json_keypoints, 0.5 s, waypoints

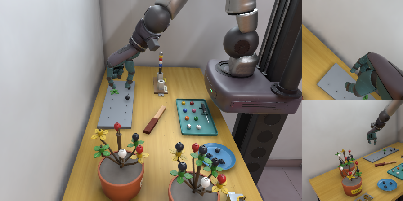R 469 119 150, 1 -3 -100, 98 18 1, 15, tips 15 26 125, 15 68 125, 6 43 73, -10 40 66, -21 39 60. Camera 382 782 522, -2 -84 -54, -100 0 3
{"arm": {"points": [467.9, 122.1, 270.3, 452.1, 115.5, 150.2, 486.4, 121.7, 150.5], "thumb": [15.1, 25.9, 124.7], "index": [15.3, 68.2, 125.3], "middle": [6.0, 43.3, 73.4], "ring": [-10.0, 40.5, 65.8], "little": [-21.1, 39.2, 59.7]}}

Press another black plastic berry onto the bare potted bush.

{"arm": {"points": [460.3, 2.6, 198.3, 443.2, -0.4, 78.3, 477.6, 5.9, 78.3], "index": [15.2, 68.0, 125.2], "middle": [5.7, 43.5, 73.6], "ring": [-10.1, 40.4, 64.9], "little": [-20.8, 39.3, 59.9]}}
